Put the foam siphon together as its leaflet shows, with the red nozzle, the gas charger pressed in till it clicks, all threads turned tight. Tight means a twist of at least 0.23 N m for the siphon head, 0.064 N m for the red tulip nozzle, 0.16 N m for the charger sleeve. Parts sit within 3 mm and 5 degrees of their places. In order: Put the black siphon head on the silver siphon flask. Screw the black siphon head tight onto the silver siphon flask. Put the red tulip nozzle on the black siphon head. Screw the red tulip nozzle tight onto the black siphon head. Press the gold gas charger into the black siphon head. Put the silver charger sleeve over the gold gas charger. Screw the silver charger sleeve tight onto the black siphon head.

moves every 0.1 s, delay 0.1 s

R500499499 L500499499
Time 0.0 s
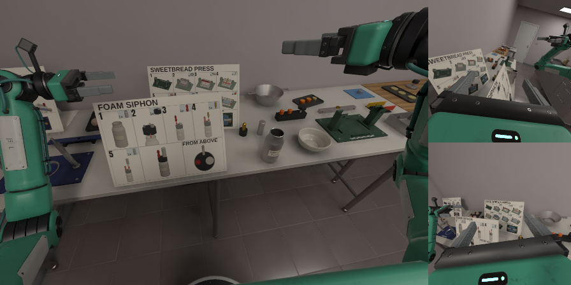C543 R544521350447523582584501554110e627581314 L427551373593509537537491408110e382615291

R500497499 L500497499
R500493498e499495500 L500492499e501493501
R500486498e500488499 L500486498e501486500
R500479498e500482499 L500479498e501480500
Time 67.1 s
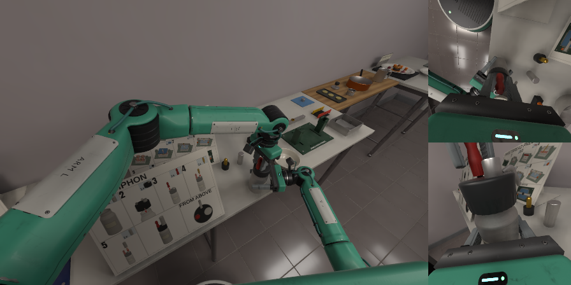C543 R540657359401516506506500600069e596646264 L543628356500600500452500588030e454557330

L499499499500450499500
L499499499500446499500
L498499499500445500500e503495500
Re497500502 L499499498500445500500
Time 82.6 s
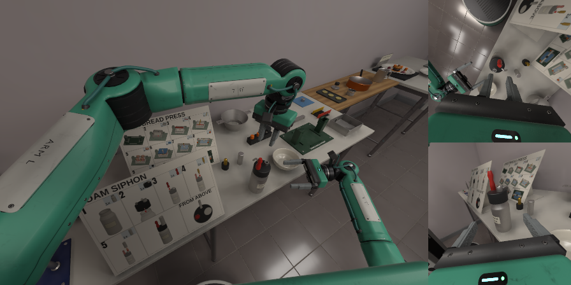C543 R575644357401515506506500600105e614637262 L543596356500600500425500566030e453540329

B493464515
B492454519
B491447521
B491443523
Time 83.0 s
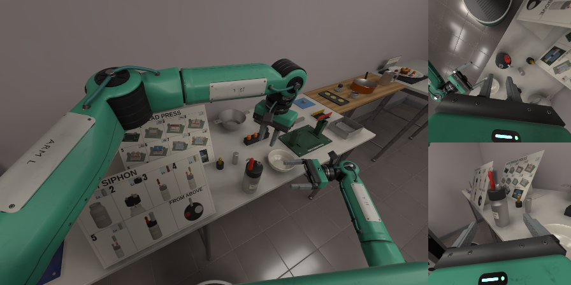C543 R575644357401515506506500600105e611637262 L543596356500600500425500566030e451540330

R498499500 B490441524
B490444524
B491449521
B493457517
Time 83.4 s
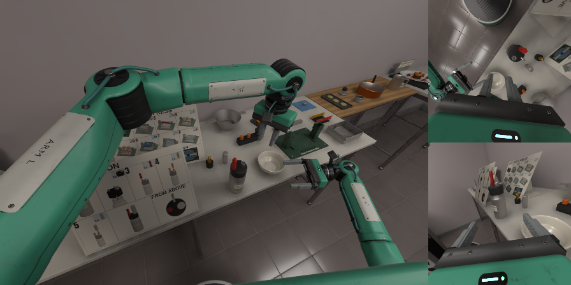C543 R574645357401515506506500600105e610637262 L542596356500600500425500566030e450540330

B495466513
B496480509
B498492504
hold
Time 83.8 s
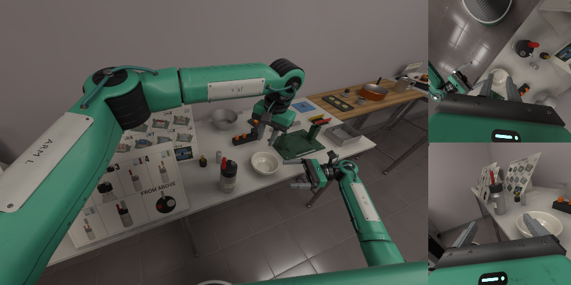C543 R573645357401515506506500600105e611637262 L542596356500600500425500566030e450539329

hold
hold
hold
hold
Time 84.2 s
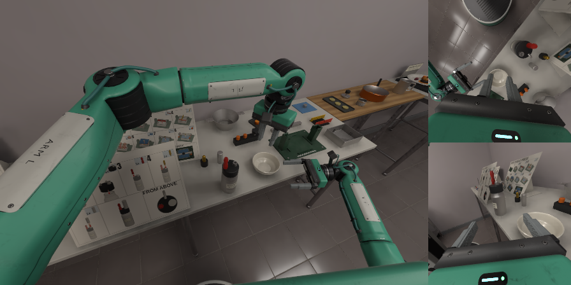C543 R574644357401515506506500600105e614638262 L543596356500600500425500566030e453540329

hold
hold
hold
hold
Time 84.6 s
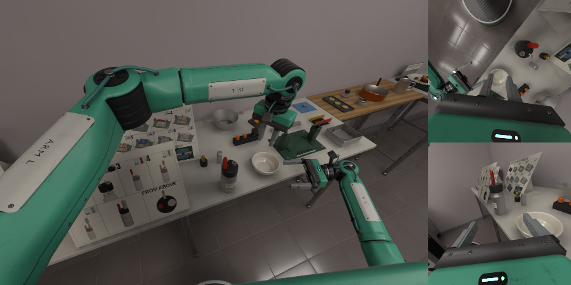C543 R574644357401515506506500600105e613637262 L543596356500600500425500566030e452540329

R498499499 L499499499500496500500
R489501498500501500500 L499499498500478500500
R477503497500502500503 L499499498500457500500
R465505496500504500500 L499499498500446499500
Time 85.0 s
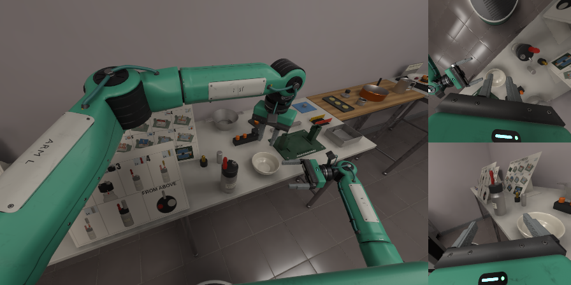C543 R571645357401515507507500600106e613638262 L542596356500600500412500548030e452539329

R458506497500505500500 L498498499500445499500
R454507496500505500500 L498498499500445500500
R453507496500505500500e475514490 L499499499500445500500
R455508497500505500500e474514490 L500500499501445499500
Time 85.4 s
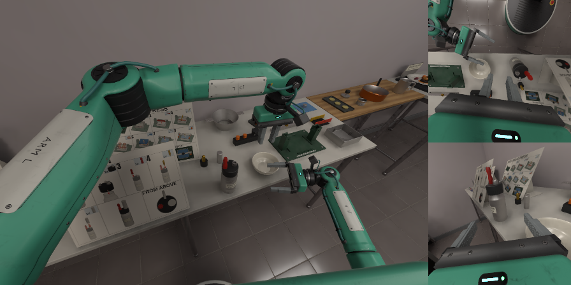C543 R554648356402515514514500599108e606643257 L543596356500600500405500470030e453537329

R457507497501505500500e476512491 L499499499501445499500
R465505497501504500500e482508493 L498498498500445499500
R475504497500503500500e487505495 L499498498500444500500
R488501498e493503499 L500499499500444500500
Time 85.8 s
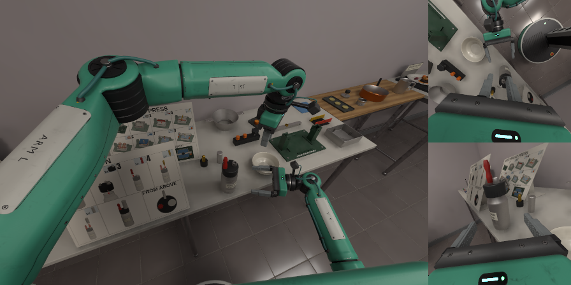C543 R538651355403515520520500598108e596648252 L543596356500600500456500410030e453534328

Re497501501 L500500499500444499500
R500499499 L499499499500445499500
L498498499500445499500e503489497
L498499499500445500500
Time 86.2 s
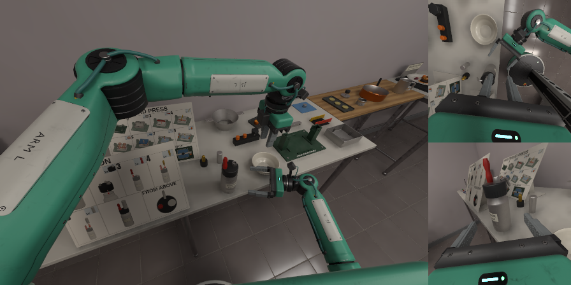C543 R536652355403515521521500598108e594649251 L543596356500600500535500406030e454531327

L497500499501447500503
R499499499 L489505504504465499500
L477510511508483499504
L464512519512491498500
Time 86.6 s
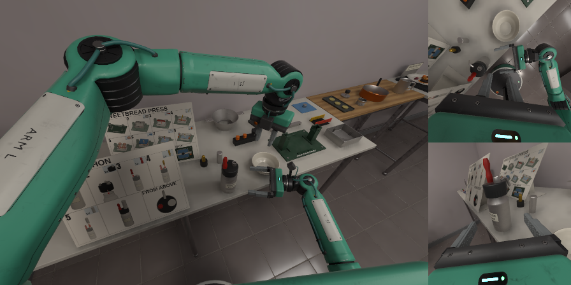C543 R536652355403515521521500598108e594649252 L540598358500600504583502444037e453527326

L457512523514492498504
L454511524515491498500
L454510524515491497504
L455509524515491497500
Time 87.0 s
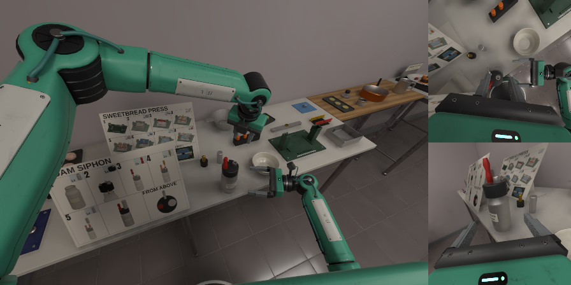C543 R536652355403515521521500598108e595649251 L523603368501597524590510457045e439523327

L454511525516491497500
L455515525516491496500
L457519523515491495500
L461525521515492495500
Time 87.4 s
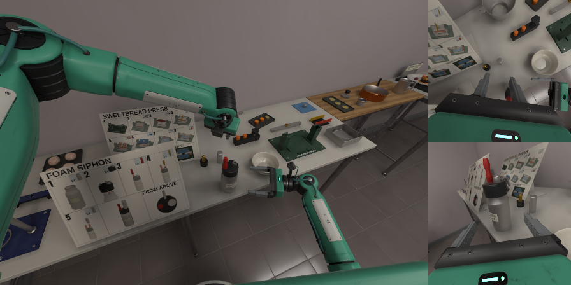C543 R536652355403515521521500598108e594649252 L504609379502589546595512472045e425520325

L465530519515492495500e482518503
L471537516515492494500e485525505
L477541513516493493500
L483545509516493493500
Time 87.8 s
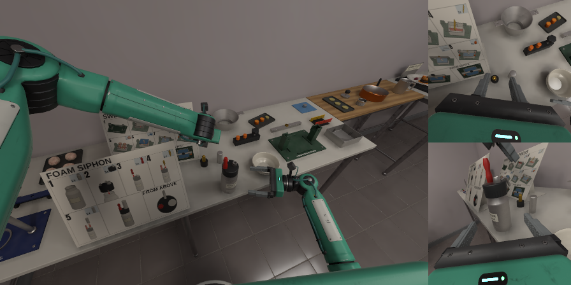C543 R536652355403515521521500598108e595649252 L491623388502577564599509486045e416527326

L488545507515493493500e494553508
L493537504513495494500e498545505
L496527502510497495500e500537503
L498514500505498497500e499521501
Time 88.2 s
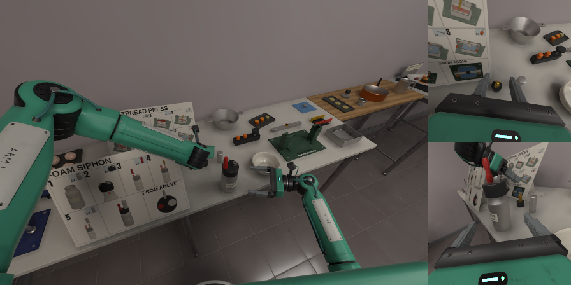C543 R536651355403515521521500598108e595648251 L486640390503563578600501495045e413546329

L499503499502499499500
hold
L500499499
hold
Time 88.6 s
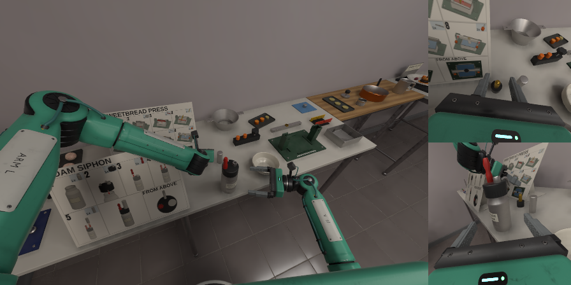C543 R536652355403515521521500598108e595649251 L486643391503560580600500496045e413552329

hold
hold
R489502501 L499508504500500500497
R478505503500500499497 L500517509500500500495
R470507505 L500523509e510517502
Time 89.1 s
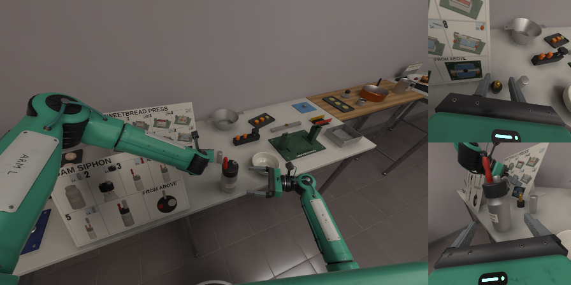C543 R533653356403515520521500598108e594649252 L486646392503560580600500496040e413553330

R468506505500500500496 L499523508
R469505505 L500522506
R472504504 L499521504500500500495
R473504504e482505509 L500520503
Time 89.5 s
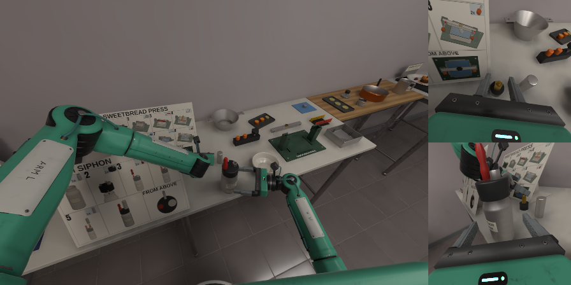C543 R521656358403515520521500598103e587651255 L487656396503560580600500496035e417561330

R473503504500500500497 L500517502501500500465
R475502505 L499510500
R479502504
R487502502 L499504499
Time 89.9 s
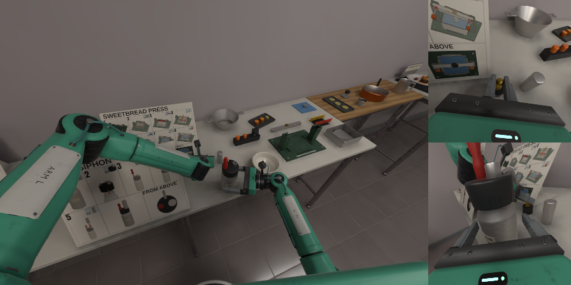C543 R510657361403515520521500598100e581652258 L487661397503559580600500496017e418567330

hold
hold
R501499500500501499460
R500499500500500500460
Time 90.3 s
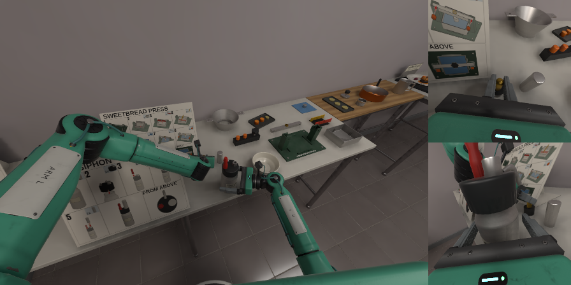C543 R508658361403515520521500598099e579652260 L487661397503559580600500496017e418567330

R500499499500500500468
hold
hold
hold
hold
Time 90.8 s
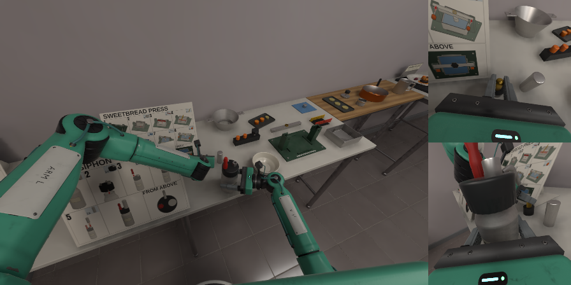C543 R508658361403515521521500598069e579652259 L487661397503559580600500496017e418567330

hold
R500500500
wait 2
L499489499e499488501
L499474499e498477502
L500455499500499500500e494465501
Re499498502 L501447496499497500500e494462500
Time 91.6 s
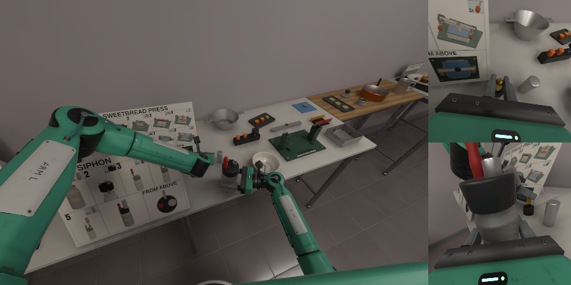C543 R508657361403515521521500598069e579652259 L487654397503560580600500496017e418562330

L502443494499496500500e494459498
L503443493500496500500e497461497
L505441492500497500500e497459495
L507443489500497500500e499461494
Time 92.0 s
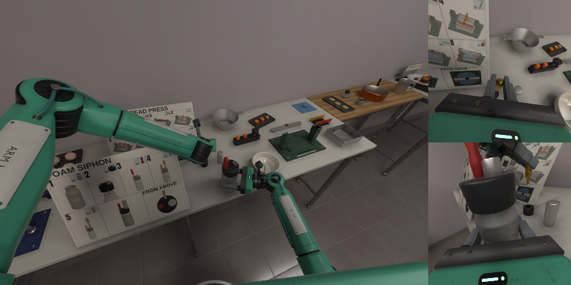C543 R508658361403515521521500598069e579652259 L488630395499560580600500501017e415545329

L510444484500496500500e503464494
L513447480500496500500e507468494
L517451475500496500500e510470494
L520455470500496500500e515472494
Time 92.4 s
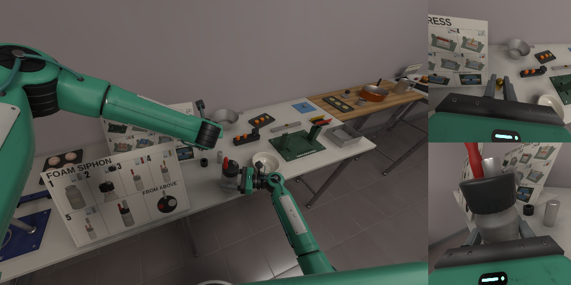C543 R508658361403515521521500598069e579652259 L493608388495561579600499506017e415529327

L524463465500496501500e520476496
L527471460500496501500e526481497
L531482456500496500500e533487499
L532493454500496500500
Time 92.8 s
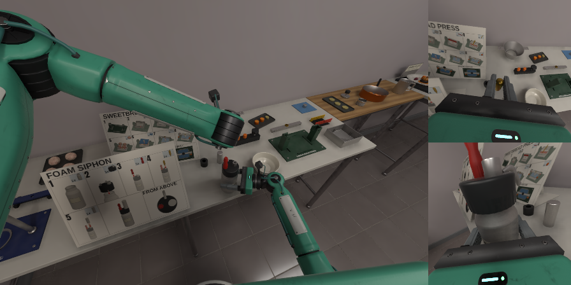C543 R508658361403515521521500598069e579652259 L503593373490561579599500512017e423518324

L532504455501496500500
L531514455501497500500
L528525459500497500500e545517504
L524533465500496500500e545521503
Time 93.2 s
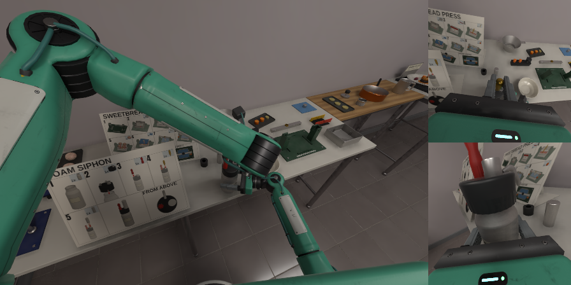C543 R508658361403515521521500598069e579652259 L516596354487560579599500517017e440519325

L516533476
R500500499 L508528486500498500500
L502515494
hold
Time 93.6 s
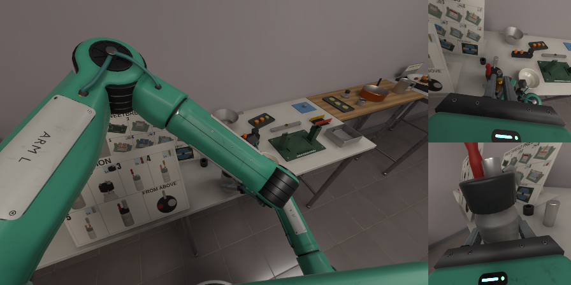C543 R508658361403515521521500598069e579652259 L522609345483560578598500521017e455528326

L499500499
hold
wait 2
L496501508
L493503519
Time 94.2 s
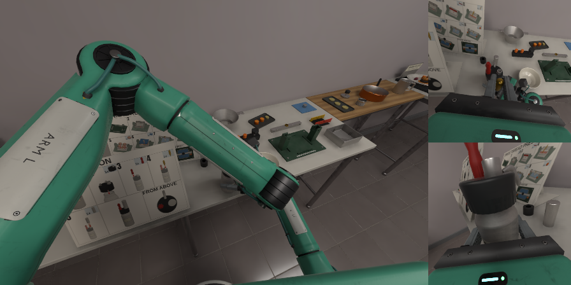C543 R508658361403515521521500598069e579652259 L523610345483560578598500521017e456529327

L490504526
L490503527
L490504527
L491504527e488502502
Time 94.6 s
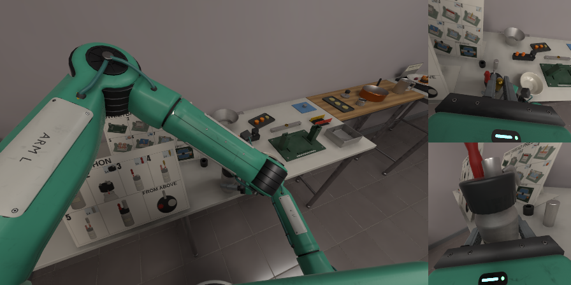C543 R508658361403515521521500598069e579652259 L520612355483560578598500521017e451530328

L492503525e489502502
L493502521e491503502
L495501512e495501501
hold
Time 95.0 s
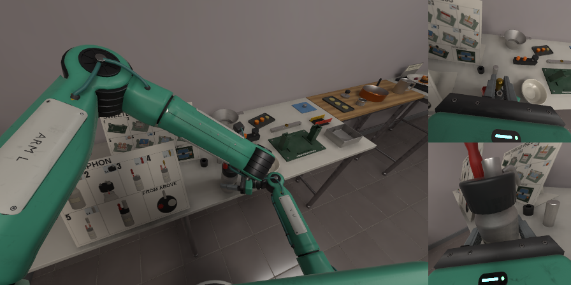C543 R508658361403515521521500598069e579652259 L516614366483560578598500521017e447531329

hold
hold
hold
L503500495501500500500
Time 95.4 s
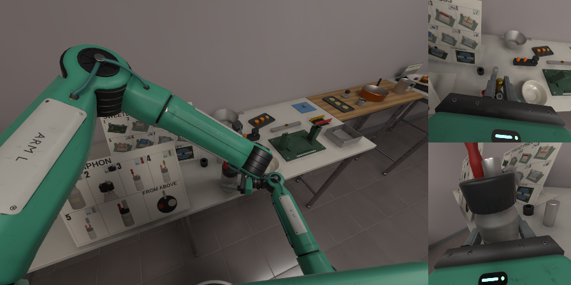C543 R508658361403515521521500598069e579652259 L516614367483560578598500521017e446531329

L506502492
L508504491502500500500
L506505493
L503507495
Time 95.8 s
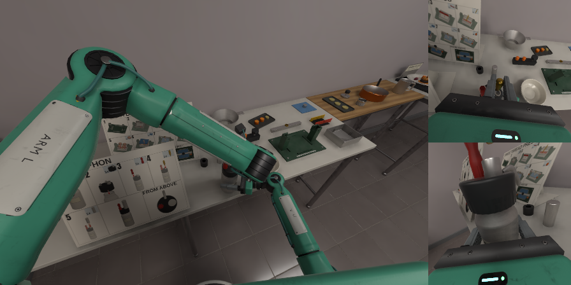C543 R508658361403515521521500598069e579652259 L518615365483559579598500521017e449532329

L500507498
L499507499
L499506500
L499505499
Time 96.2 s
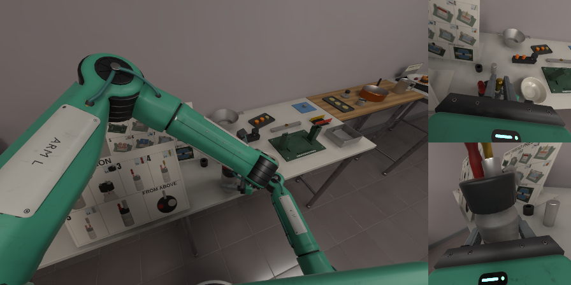C543 R508658361403515521521500598069e579652259 L519618364483558579598500521017e451534329

hold
hold
hold
L499504499
L499506499
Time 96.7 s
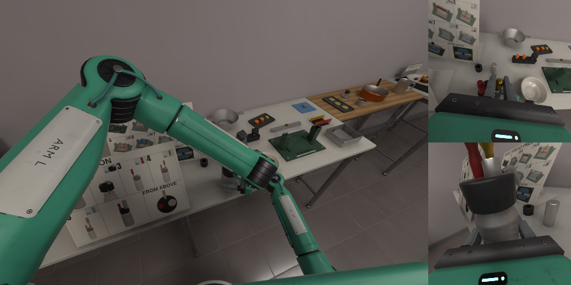C543 R508658361403515521521500598069e579652259 L520619364483558580598500521017e451535329

L499508499
L499509499
hold
hold
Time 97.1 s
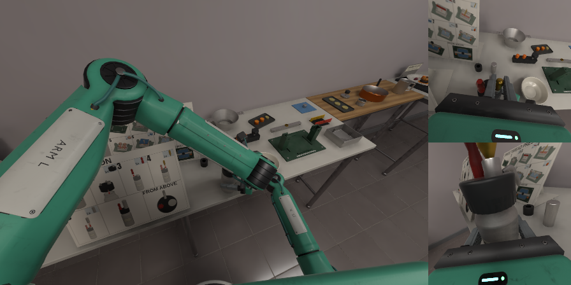C543 R508658361403515521521500598069e579652260 L520620364483558580598500521017e452536329

L499502499
L499499499
L499498499
hold
hold
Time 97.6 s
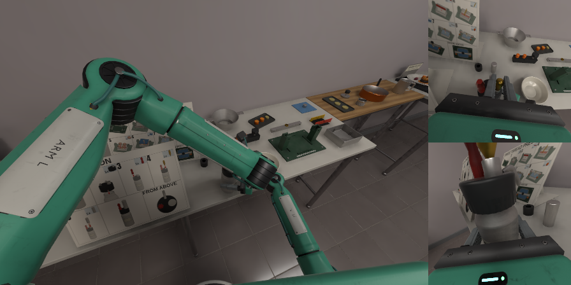C543 R508658361403515521521500598069e579652259 L520620364483558579598500521017e451536329

L499499498
L499500499
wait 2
L499501499500500500510
hold
L499500499
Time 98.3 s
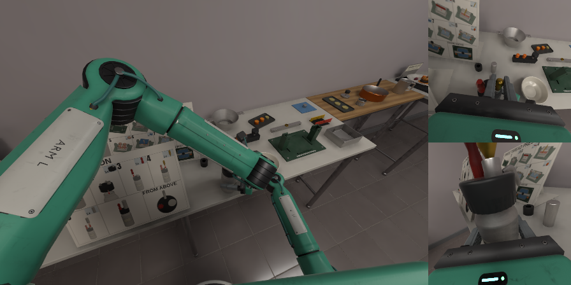C543 R508658361403515521521500598069e579652259 L520620364483558579598500521026e451536329

hold
L500493494
L501483486
L502474483498500499505e498482496
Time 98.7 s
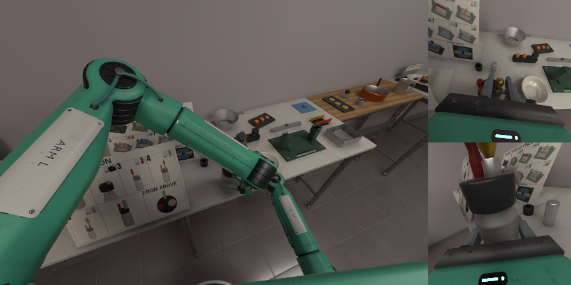C543 R508658361403515521521500598069e579652259 L520620363483558579598500521027e451536329

L501468485495500499500
L497474498491500498510
L491490517486499496500
L486507532483499495510
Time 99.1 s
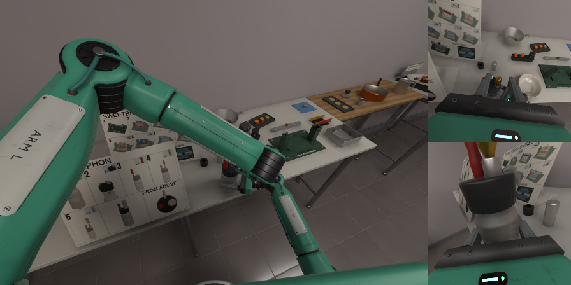C543 R508657361403515521521500598069e579652259 L520608359484564575598500521041e447528328

L485517536483499496500
L486522534483500496504
L487526533482500495500
L487528532482499495500
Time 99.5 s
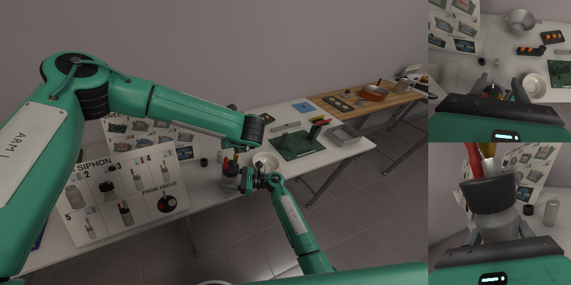C543 R508657361403515521521500598069e579652259 L515614373487582556598500522055e436535330

L488530530483499495500
L489531528483500496500
L489532526483500496500
L491535524482499496500
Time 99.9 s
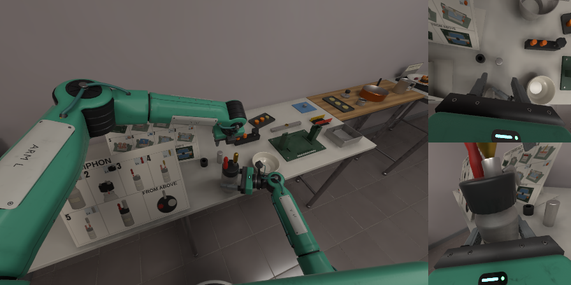C543 R508657361403515521521500598069e579652259 L510627386493594533597499523055e432548332

L492538520482499496500
L494535514485500496500
L495530508488500497500
L497520503492499498500
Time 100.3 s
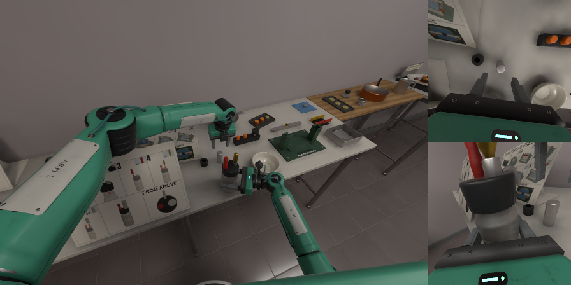C543 R508657361403515521521500598069e579652259 L507643395498600507597500524055e439564331

L500509500
hold
hold
hold
